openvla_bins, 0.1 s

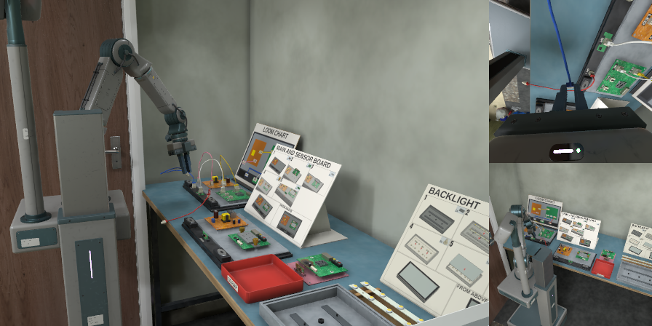R -236 30 1862, 20 98 9, 70 -21 69, 14. Base. Camera 1431, 0 -97 -23

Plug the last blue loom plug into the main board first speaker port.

145 123 129 145 133 143 0 128 128 128
